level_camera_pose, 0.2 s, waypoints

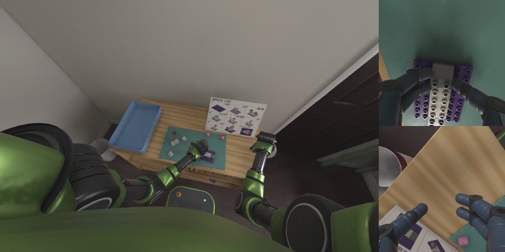R 465 840 339, 0 100 0, -77 0 -63, 42, tips 0 -30 145, 12 29 146, -12 29 146. L 95 949 340, 3 100 -4, 33 3 94, 25, tips 0 21 144, 12 -21 146, -12 -21 146. Base. Camera 985, 0 85 52, 100 0 0
R616710335500600500423500437042t500500500i500500500m500500500 L524737335503600496533503594025t500500500i500500500m500500500 B500500500

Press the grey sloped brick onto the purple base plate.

R616710335500600500423500437041i500499500 L524739335504599490533508594010t500481493i500519493m500519493
